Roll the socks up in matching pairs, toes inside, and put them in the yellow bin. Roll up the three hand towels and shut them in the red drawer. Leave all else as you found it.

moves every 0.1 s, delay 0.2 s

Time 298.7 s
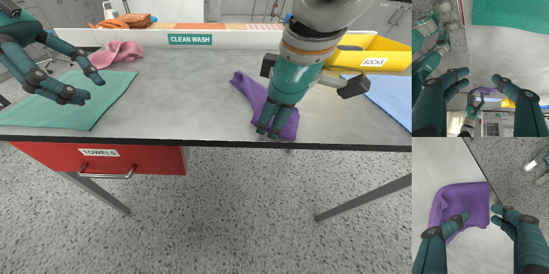C548 R537551306514597521447526419038t500472645i512527646m488527647e585445296 L445534312557582498504500600041t500529646i512472647m488472647e381465248 E490548

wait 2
Rt500505500i500496500m500495500
hold
Rm500495500
Rt500504500i500496500m500495500
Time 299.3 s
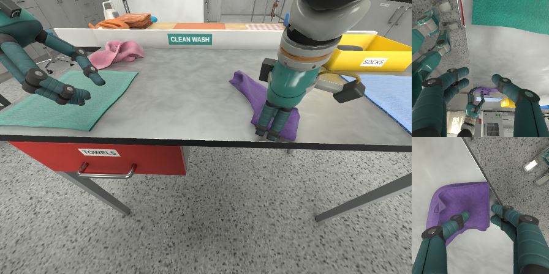C548 R537552307514597521447525419034t500474645i512526646m488525647e585446297 L445534312557582498504500600041t500529646i512472647m488472647e381465248 E490548

Rt500504500i500496500m500495500
Rt500504500i500496500m500495500
Rt500504500i500496500m500495500
Rt500504500i500496500m500495500
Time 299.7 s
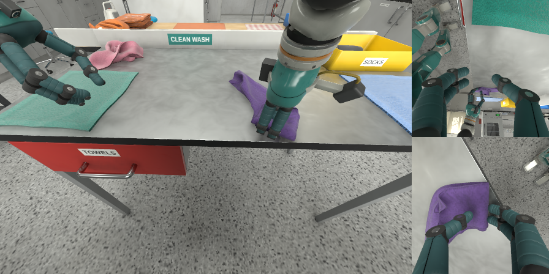C548 R537552307514597521447525419024t500479645i512521646m488519647e585446297 L445534312557582498504500600041t500529646i512472647m488472647e381465248 E490548

Rt500504500i500496500m500495500
Rt500504500i500496500m500495500
Rt500504500i500496500m500495500
Rt500504500i500496500m500495500
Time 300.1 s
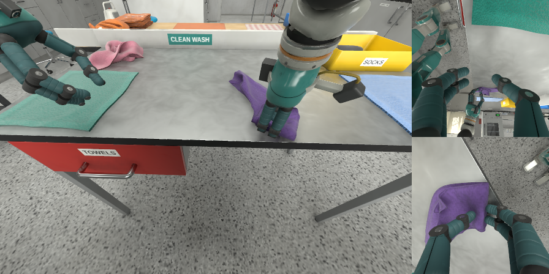C548 R537552307514597521447525419015t500483645i512517646m488514647e585446297 L445534312557582498504500600041t500529646i512472647m488472647e381465248 E490548

Rt500504500i500496500m500495500
Rt500505500i500496500m500494500
Rt500505500i500496500m500494500
Rt500505500i500496500m500494499
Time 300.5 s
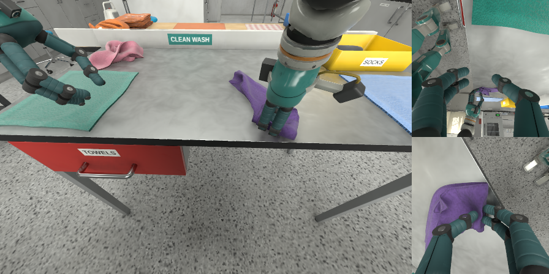C548 R537552307514597521447525419006t500488645i512513646m488509647e585446297 L445534312557582498504500600041t500529646i512472647m488472647e381465248 E490548

Rt500506500i500495500m500493499
Rt500504499i500495500
R500501500t500502499i500494500
Ri500493499m500496498
Ri500493499
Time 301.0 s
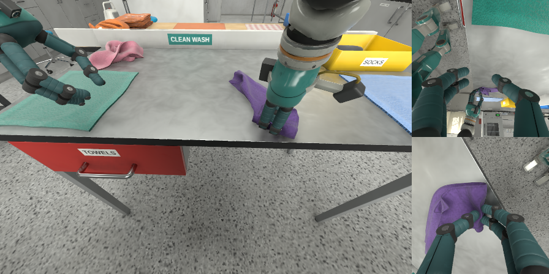C548 R537552307514597521447525419001t500489647i512509647m488506648e585446297 L445534312557582498504500600041t500529646i512472647m488472647e381465248 E490548

Rt500504498i500495499m500496498
Rt500508496i500495497m500493497
Rt500513495i500493496m500490496
Rt500515494i500491495m500488495
hold
